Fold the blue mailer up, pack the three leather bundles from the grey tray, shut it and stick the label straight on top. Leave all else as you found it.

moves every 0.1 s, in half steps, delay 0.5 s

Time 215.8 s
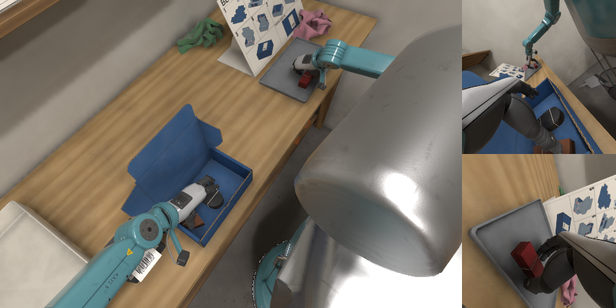C560 R556690438534588534420508559051t515514624i521579625m504580625e621640372 L466668305511598517449521416096t515512623i521395624m504393626e432589219

Rt501510497i500493497m500498498 L498536502
Rt502523492i499487495m500496497 L496520512
Rt503532488i499482493m500493496 L497506522
Rt503529490m500492497 L504500531
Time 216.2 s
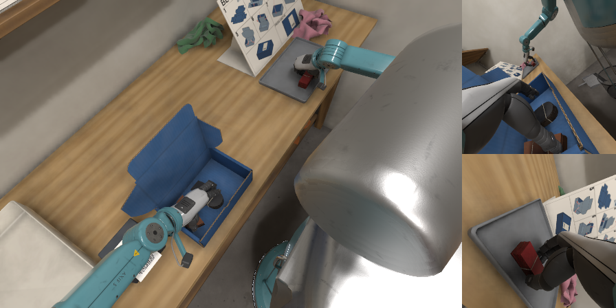C560 R556690438534588534420508559030t515524624i521569626m504569625e621640372 L466680306511598517449521417096t515512623i521395624m504393626e431599222

Rt503528490i499479493m500489497 L510500532
L509500520
hold
hold
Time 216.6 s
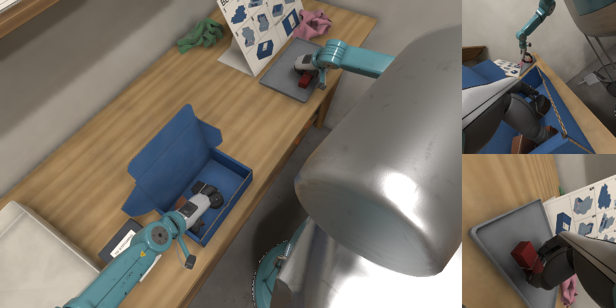C560 R556690438534588534420508559026t515526623i521567625m504568625e621640372 L466687307511598517449521417096t515512623i521395624m504393626e430603225

L500500500
R498494498 L500494500
R483462493499494506500 L501466492
R462432484500488512500 L501434482
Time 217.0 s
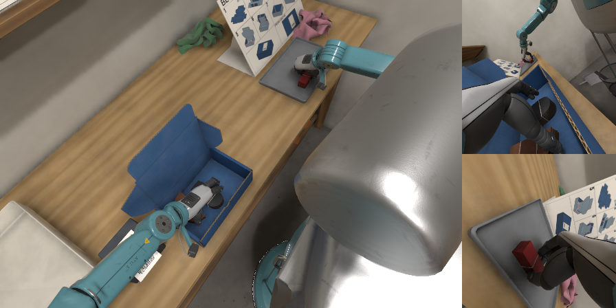C560 R556690438534588534420508559024t515527623i521566625m504567625e621640372 L467687312511598517449520416096t515512623i521395624m504393626e431602230

R439440473502480516500 L497410477
R421468462501474520500 L490402474500498500500
R410488455499472522500 L477416466504490499500
R404494450499472520500 L462438452507484495500e513486399
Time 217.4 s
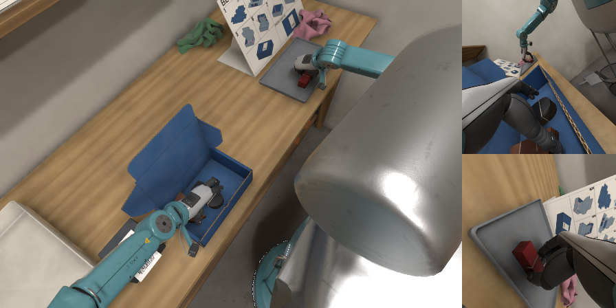C560 R555689438533588534419508558024t515527624i521566625m504566625e621639372 L467686312511598517449521416096t515512623i521395624m504393626e431600229

R405492446499472520500 L444456437509480493500e517516379
R407492442499470522500 L430464427511478495500e528542365
R417492442495468518500 L424474424509480495500e535562368
R429490443494466513500 L420484422507482497500e545562387
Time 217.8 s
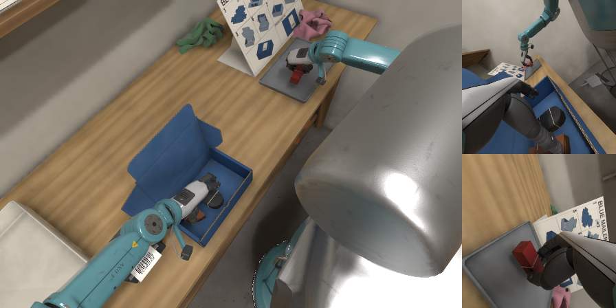C560 R541679432516591538411497545024t515527624i521566625m504566625e620638374 L466667307510598519450521416096t515512623i521395624m504393626e433586218

R444490441491464509500 L416494423507484497500e550550408
R452490439487464504500 L421496430507486497500
R461488436488464502500 L450498454
R467490435488462502500 L482500483500496500500
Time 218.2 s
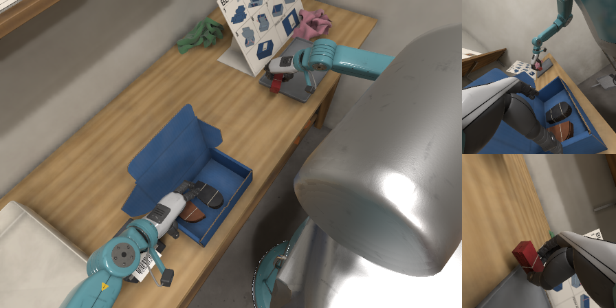C560 R520677420495592538405484526024t515527624i521566625m504566625e614641376 L454657294510596527464529411096t515512623i521395624m504393626e439594191

R473488435486462502500
R477486434486462502500 L500500502
R481486433488462502500
R485486433488462500500
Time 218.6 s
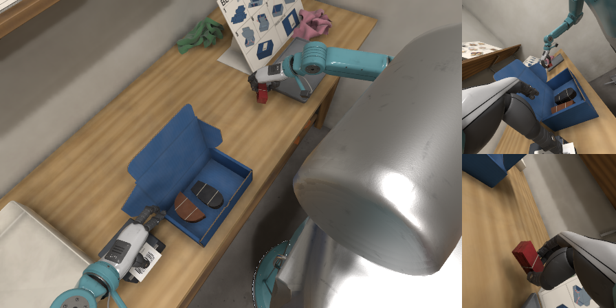C560 R508675407481594529402480502024t515527624i521566625m504566625e610638380 L437656278509594533475534410096t515512623i521395624m504393626e447602176

R494484432493462495500
R500482431497464492500
R508480428500464488500
R517478426502464486500
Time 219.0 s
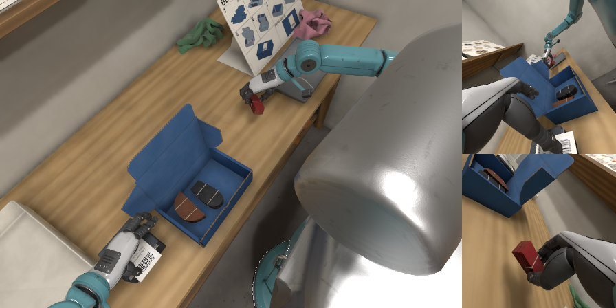C560 R502673392474596514405478477024t515527624i521566625m504566625e607636383 L436656278509594533476534409096t515512623i521395624m504393626e447602176

R521476422502464486500
R518478420502464486500
R507482420504464486500
R494488418506468487500
